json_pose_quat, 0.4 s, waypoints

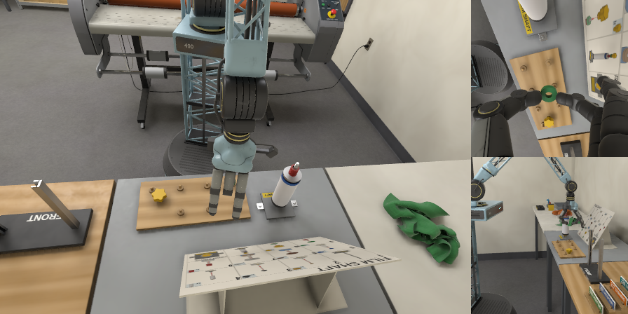R 690 189 159, 0 0 -100, 100 1 0, 23, tips 0 -26 158, 30 97 175, 0 21 160, -30 95 176. Base. Camera 1073 194 701, -66 0 -75, -13 99 11
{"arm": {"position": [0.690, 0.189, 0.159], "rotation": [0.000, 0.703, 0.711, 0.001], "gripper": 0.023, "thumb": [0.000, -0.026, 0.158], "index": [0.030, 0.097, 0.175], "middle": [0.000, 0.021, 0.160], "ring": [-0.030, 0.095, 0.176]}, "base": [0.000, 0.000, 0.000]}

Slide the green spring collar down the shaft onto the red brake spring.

{"arm": {"position": [0.675, 0.260, 0.235], "rotation": [0.000, 0.638, 0.770, -0.002], "gripper": 0.009, "thumb": [0.000, -0.021, 0.156], "index": [0.030, 0.095, 0.176], "middle": [0.000, 0.012, 0.156], "ring": [-0.030, 0.094, 0.176]}}
